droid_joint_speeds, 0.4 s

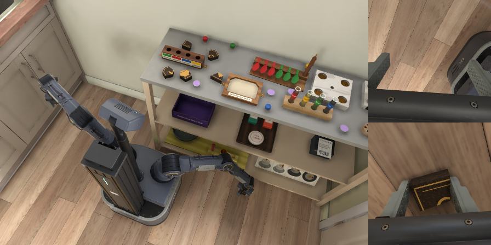R joints 61 84 -29 42 31 39 -62, 252 -687 27, 0 -1 -100, 33 94 -1, 55. L joints 53 -14 -12 85 -11 91 136, 131 538 673, 0 0 -100, 39 -92 0, 110. Torso joints 11. Base. Camera -474 -479 2045, 48 18 -86, 37 -93 1

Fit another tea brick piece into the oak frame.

[-0.06, -0.11, -0.07, 0.17, 0.11, -0.01, -0.09, 0.56, 0.00, 0.00, 0.00, 0.01, 0.00, -0.01, 0.00, 0.00, 0.002, 0.000, 0.000, 0.000]
